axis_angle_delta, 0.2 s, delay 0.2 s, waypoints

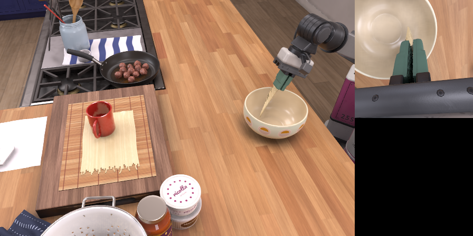R 590 -372 194, 38 -22 -90, 53 -74 40, 4. Camera 1426 -164 792, -60 -43 -67, -57 82 -2

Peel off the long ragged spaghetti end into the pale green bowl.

position: -0.1 0.0 -0.3; gripper: 0.5
